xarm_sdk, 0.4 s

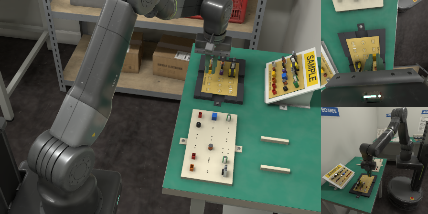R 392 511 62, 0 -1 -100, -100 4 0, 9. Base. Camera 374 -618 960, -9 72 -69, 99 14 1
arm.set_servo_cartesian([392.0, 511.1, 62.2, 179.8, -0.5, -92.1])
arm.set_gripper_position(71)
base.move(0.0, 0.0, 0.0)

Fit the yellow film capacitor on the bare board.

arm.set_servo_cartesian([395.5, 561.5, 44.6, 179.9, -0.2, -92.1])
arm.set_gripper_position(49)
base.move(0.1, 0.0, 0.0)
